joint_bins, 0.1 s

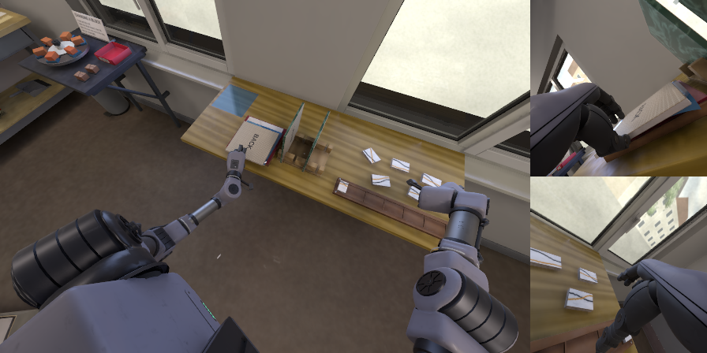R joints 70 3 8 137 33 -136, 806 -288 150, 24 -27 -93, 88 -34 32, 96, tips 15 -12 123, 26 105 124, 5 106 125, -16 106 122, -40 102 103. L joints -13 16 81 -96 -38 116, 469 439 57, 56 49 -66, -57 -35 -74, 28, tips 15 -25 124, 22 -68 126, 5 -68 125, -11 -40 66, -27 -38 59. Torso joints 526. Base. Camera 204 42 797, 31 29 -91, 68 -73 0

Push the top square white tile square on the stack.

129 128 126 127 127 129 255 128 128 128 128 128 128 128 128 128 128 128 128 128 128 128 132 128 124 127 129 129 72 128 128 129 128 128 128 128 128 128 128 128 128 128 128 128 128 128 128 128
